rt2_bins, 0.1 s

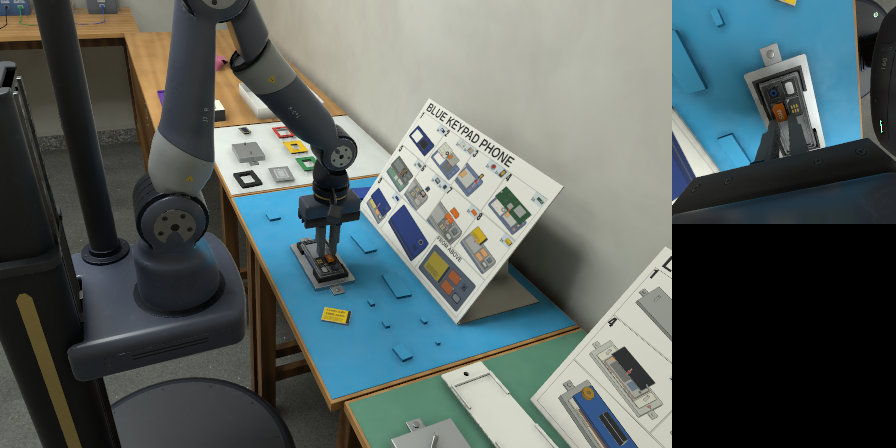R 349 -7 838, 0 0 -100, -100 1 0, 15. Base. Camera -4 -788 1460, 36 76 -55, 92 -39 7

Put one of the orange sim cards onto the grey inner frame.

0 128 128 128 128 128 128 224 128 128 128
